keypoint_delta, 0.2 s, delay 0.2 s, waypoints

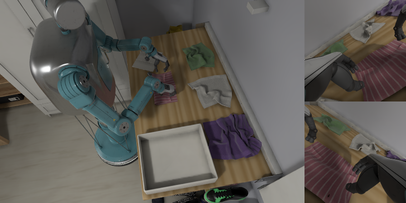R -26 1073 742, -18 97 18, 98 15 14, 41, tips 15 19 125, 21 75 125, 4 75 126. L -54 1074 943, -12 97 -21, -98 -16 -15, 38, tips 15 -21 125, 21 -74 126, 4 -74 125. Base. Camera 1915, -9 84 54, 99 11 0

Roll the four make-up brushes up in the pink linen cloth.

R481496498504504510532496514t500491500i500509500m500509500 L482494495508504492532496496t500508500i500492500m500492500 B500500500
